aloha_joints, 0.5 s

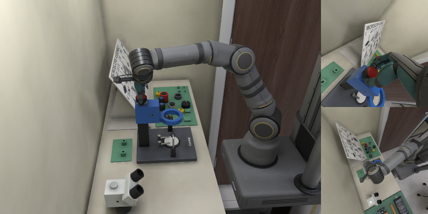R joints 28 23 43 72 -51 99 102, 497 -80 1061, 1 0 -100, -3 -100 -1, 31, tips 13 16 105, 20 60 105, 5 60 105. Torso joints 463. Base. Camera 468 766 1597, -4 -82 -57, -100 6 -2
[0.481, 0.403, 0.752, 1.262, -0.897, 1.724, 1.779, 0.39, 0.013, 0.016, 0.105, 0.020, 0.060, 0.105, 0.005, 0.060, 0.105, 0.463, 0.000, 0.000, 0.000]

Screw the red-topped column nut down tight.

[0.419, 0.459, 0.711, 1.182, -0.909, 1.813, 1.855, 0.44, 0.013, 0.015, 0.105, 0.020, 0.063, 0.105, 0.005, 0.063, 0.106, 0.463, 0.000, 0.000, 0.000]
